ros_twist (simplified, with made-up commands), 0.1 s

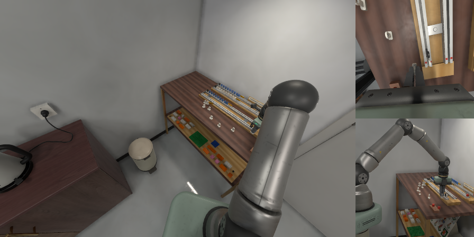R 593 -171 885, 0 1 -100, 74 -68 0, 4. Base. Camera 8 171 1545, 63 18 -75, 27 -96 0

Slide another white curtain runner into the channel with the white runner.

twist: {linear: {x: 0.049, y: -0.164, z: 0.000}, angular: {x: 0.08, y: 0.03, z: 0.34}}
gripper: {position: 0.000}
cmd_vel: {linear: {x: 0.000, y: 0.000}, angular: {z: 0.00}}
